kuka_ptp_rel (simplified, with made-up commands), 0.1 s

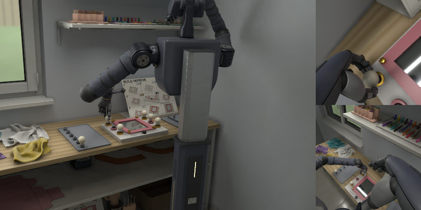R joints 104 28 -33 113 -68 97 -109, 287 -28 1459, -33 38 -87, 76 65 0, 96, tips 15 -12 123, 21 106 124, 4 106 125, -13 107 122, -28 104 102. L joints 21 49 -38 97 36 -66 38, 497 315 839, -23 -2 -97, -97 -9 23, 35, tips 15 -21 125, 24 -72 125, 6 -71 125, -10 -40 66, -22 -39 60. Torso joints 798. Base. Camera -1414 618 1503, 91 -30 -28, -30 -95 5

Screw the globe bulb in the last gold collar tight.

R: PTP_REL {A1 0.04, A2 -0.05, A3 -0.04, A4 -0.01, A5 -0.02, A6 -0.01, A7 0.04}
L: PTP_REL {A1 -0.06, A2 -0.62, A3 0.30, A4 -0.03, A5 -1.19, A6 -1.52, A7 2.84}
L: GRIP(32.7)
L: SET_thumb({thumb_x 0.3, thumb_y -3.3, thumb_z -0.9})
